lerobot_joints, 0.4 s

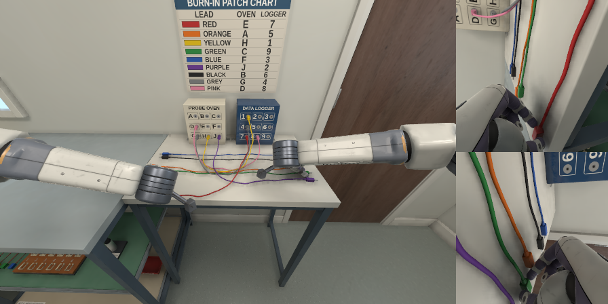R joints 114 37 -122 110 52 -93 60, 576 -289 13, -3 -71 -71, 100 -4 0, 7, tips 14 31 124, 15 61 125, 6 44 75, -10 40 66, -22 40 59. L joints 120 41 -125 132 52 -98 68, 482 265 14, 7 70 -71, -99 10 0, 6, tips 15 -32 124, 15 -62 125, 7 -43 74, -10 -40 66, -21 -39 59. Torso joints 520. Base. Head 0 34. Camera 138 0 400, 83 0 -56, 0 -100 0
{"right_j1.pos": 114.3, "right_j2.pos": 37.4, "right_j3.pos": -122.5, "right_j4.pos": 109.8, "right_j5.pos": 52.1, "right_j6.pos": -93.0, "right_j7.pos": 60.2, "right_grip.pos": 7, "right_thumb_x.pos": 14.5, "right_thumb_y.pos": 31.0, "right_thumb_z.pos": 124.1, "right_index_x.pos": 15.5, "right_index_y.pos": 61.4, "right_index_z.pos": 124.6, "right_middle_x.pos": 6.4, "right_middle_y.pos": 44.1, "right_middle_z.pos": 74.7, "right_ring_x.pos": -9.8, "right_ring_y.pos": 40.1, "right_ring_z.pos": 66.0, "right_little_x.pos": -21.7, "right_little_y.pos": 39.5, "right_little_z.pos": 59.4, "left_j1.pos": 119.8, "left_j2.pos": 41.1, "left_j3.pos": -124.6, "left_j4.pos": 132.0, "left_j5.pos": 52.0, "left_j6.pos": -97.8, "left_j7.pos": 68.3, "left_grip.pos": 6, "left_thumb_x.pos": 14.8, "left_thumb_y.pos": -31.5, "left_thumb_z.pos": 124.2, "left_index_x.pos": 15.5, "left_index_y.pos": -62.0, "left_index_z.pos": 125.3, "left_middle_x.pos": 6.7, "left_middle_y.pos": -43.5, "left_middle_z.pos": 74.1, "left_ring_x.pos": -9.9, "left_ring_y.pos": -40.3, "left_ring_z.pos": 66.2, "left_little_x.pos": -21.4, "left_little_y.pos": -39.3, "left_little_z.pos": 59.2, "t1.pos": 520.2, "forward.pos": 0.0, "left.pos": 0.0, "turn_left.pos": 0.0, "pan.pos": 0.1, "tilt.pos": 34.3}

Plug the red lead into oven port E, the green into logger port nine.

{"right_j1.pos": 114.1, "right_j2.pos": 37.3, "right_j3.pos": -122.5, "right_j4.pos": 109.7, "right_j5.pos": 52.3, "right_j6.pos": -92.8, "right_j7.pos": 60.0, "right_grip.pos": 0, "right_thumb_x.pos": 15.0, "right_thumb_y.pos": 36.6, "right_thumb_z.pos": 124.1, "right_index_x.pos": 16.2, "right_index_y.pos": 55.9, "right_index_z.pos": 125.3, "right_middle_x.pos": 6.4, "right_middle_y.pos": 43.7, "right_middle_z.pos": 74.2, "right_ring_x.pos": -9.8, "right_ring_y.pos": 39.9, "right_ring_z.pos": 65.6, "right_little_x.pos": -21.4, "right_little_y.pos": 39.6, "right_little_z.pos": 58.8, "left_j1.pos": 119.8, "left_j2.pos": 41.1, "left_j3.pos": -124.6, "left_j4.pos": 131.9, "left_j5.pos": 52.0, "left_j6.pos": -97.8, "left_j7.pos": 68.2, "left_grip.pos": 0, "left_thumb_x.pos": 14.8, "left_thumb_y.pos": -36.5, "left_thumb_z.pos": 124.3, "left_index_x.pos": 15.5, "left_index_y.pos": -58.0, "left_index_z.pos": 125.3, "left_middle_x.pos": 6.6, "left_middle_y.pos": -43.5, "left_middle_z.pos": 74.3, "left_ring_x.pos": -10.0, "left_ring_y.pos": -40.0, "left_ring_z.pos": 65.8, "left_little_x.pos": -21.1, "left_little_y.pos": -39.4, "left_little_z.pos": 59.3, "t1.pos": 520.0, "forward.pos": 0.0, "left.pos": 0.0, "turn_left.pos": 0.0, "pan.pos": -0.1, "tilt.pos": 34.4}
